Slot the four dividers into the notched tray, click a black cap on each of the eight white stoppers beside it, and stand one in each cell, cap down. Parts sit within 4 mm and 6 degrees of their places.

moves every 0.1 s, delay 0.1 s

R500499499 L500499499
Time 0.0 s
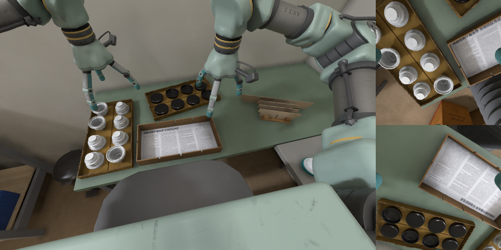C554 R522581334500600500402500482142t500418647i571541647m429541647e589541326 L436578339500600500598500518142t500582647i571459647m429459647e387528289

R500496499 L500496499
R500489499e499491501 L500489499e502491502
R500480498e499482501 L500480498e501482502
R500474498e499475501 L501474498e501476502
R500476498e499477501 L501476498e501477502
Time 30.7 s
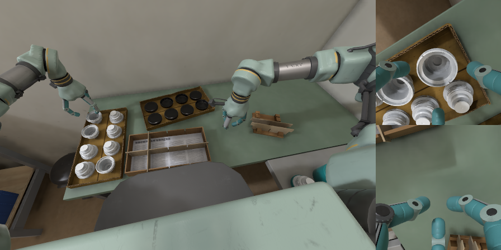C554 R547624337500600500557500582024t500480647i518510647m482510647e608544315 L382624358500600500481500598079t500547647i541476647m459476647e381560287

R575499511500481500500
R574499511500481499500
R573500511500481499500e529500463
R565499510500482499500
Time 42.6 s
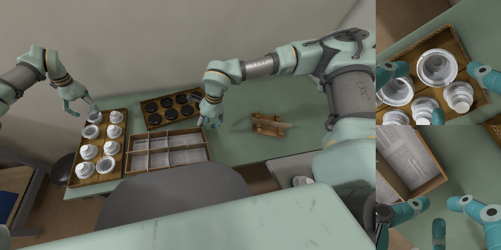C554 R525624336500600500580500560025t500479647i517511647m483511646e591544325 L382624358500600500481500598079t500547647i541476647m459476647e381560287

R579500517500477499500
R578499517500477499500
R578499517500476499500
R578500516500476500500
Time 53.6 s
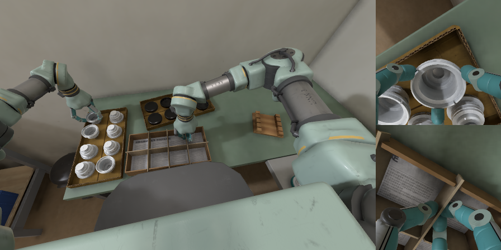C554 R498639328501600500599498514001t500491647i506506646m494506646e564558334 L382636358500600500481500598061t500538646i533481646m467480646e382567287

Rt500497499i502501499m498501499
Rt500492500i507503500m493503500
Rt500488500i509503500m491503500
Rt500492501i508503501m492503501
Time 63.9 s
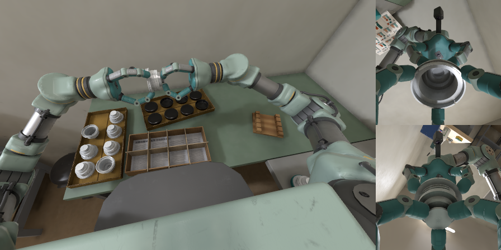C554 R479567336402500481519500402024t500480632i518510631m483510631e597586315 L470567334598500519481500598061t500538646i533480646m467480646e380598268

R500499498t500509496i490494494m510494494
Rt500509495i489494493m511494493
Rm511493492
Rt500510495i488493492m512493492 Lt500480494i473516489m528516488
Rt500510494m512492491 Lt500491501i484509497m516510497
Rt500511494i487493491m513492491 Lt500515505i508496505m492496505
Lt500534502i528484503m472484503
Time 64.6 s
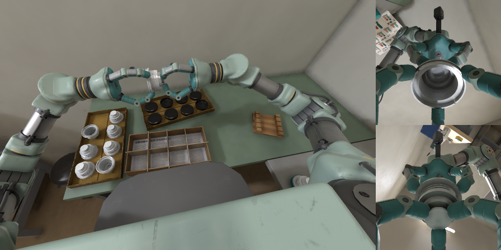C554 R479567336402500481519500402023t500480631i517510631m483510631e597586315 L470567334598500518482500598062t500539647i533481646m467480646e380598268

Rt500511494i486492490m514491490 Lt500539498i535480499m465480499
Lt500527496
Rt500512493i485491490m515491489 Li515491496m485492496
Ri484491489m516490488 Lt500504499
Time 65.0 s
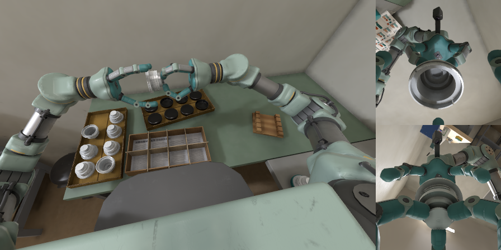C554 R479567335402500481519500402023t500480631i517510630m483510631e597586315 L470567334598500519481500598136t500577648i565463649m435463649e380598268

Rt500513492 Lt500502499m497498499
R502498499t500512493i485491490m516491489 L499499498t500497500i498501500m503501500
R513499501t500511494i487492491m514492490 L490499496t500486500i490506500m510506500
R525500505500500498500 L479500495500500501500i490506500m510506500
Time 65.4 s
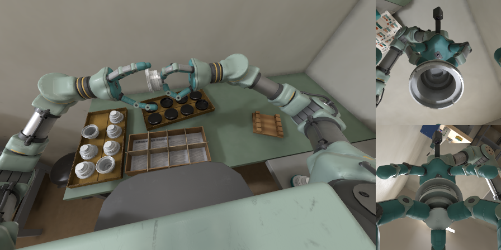C554 R479567336402500481519500402023t500481631i517510630m483510631e597586315 L470567334598500519481500598142t500580647i570459647m430460647e380598268

R534507513497501491500i487492492 L466506495499500507500t500491499i491505499m509505499
R536515521495501482500 L459515496498501514500t500495499i491505499m509505499
R532523526492502475500 L458523499496501521500t500496500i491505500m510505500
R526526529491503471500 L461530502495500526500t500495500i490506500m511506500
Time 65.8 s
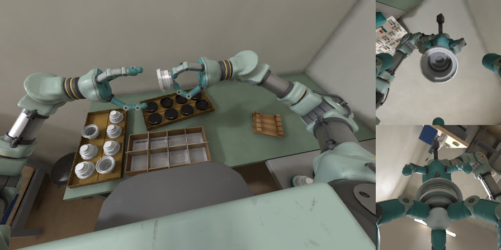C554 R488570339402508481519496402023t500481631i517510631m483510631e603582313 L461569333598506519481500598116t500566647i557467647m443467647e375595264

R522528530490504469500t500510494m513492491 L464533504495500529500t500494500i489506500m511506500
R520529530490506468500 L466534504494500530500t500493500i490506500m510506500
R520529530491507467500 L467534504494500530500t500492500i490506499m510506498
R519529529492508467500 L468534504494500530500t500492500i490506495m510506494
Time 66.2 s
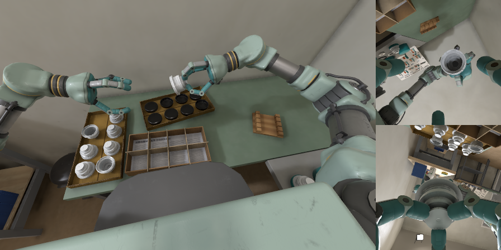C554 R497581350411541482509478403023t500480631i517510631m483510631e604566317 L447582335590540517482500598089t500558647i544475647m458475646e368580263

R519529529493509467500 L468534504495500530500t500491500i490506492m510506491
R519529529494511468500 L468534505495500530500t500491500i488507487m511507488
R518529529495512468500 L468534505494500531500t500488495i491505491m504502494
R518529529495513469500 L468534505494500531500t500488491i496502495m503502496
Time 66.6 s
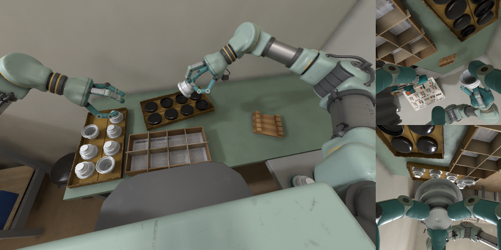C554 R503591359427566485492470405023t500480631i517510631m483510631e599558321 L437594336575565514482500598063t500548647i531482638m470483637e367574265

R518530529496514469500 L469534504494500531500t500489488i498501498m502501498
R518530530498514469500t500512493i485491490m515491489 L469535504495500530500t500489493i497502498m504502497
R518530529499515469500t500511493i486492491m514492490 L469535505495500530500t500488498i487507493m513508493
R518530529500515469500t500513492i485491489m516491488 L470535505495500530500t500502502i501500500m501500500
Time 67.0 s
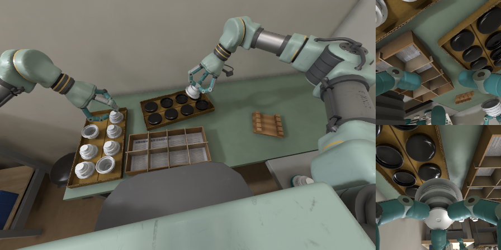C554 R510602369452587490468472410023t500480631i517510631m483510631e590550326 L426606338548587509482500598046t500532635i526485632m474485633e368567270

R517532529502516469500t500514492i483490488m517490487 L470535505495500530500t500502497i504498502m497498502
R517533528503516470500t500515491i482489487m518489486 L472533504495500529500t500501496i504498502m496498502
R514534523504513475500 L477528503496500524500t500499497i503498501m497498501
R511533517503510482500t500514491 L483521502497500518500
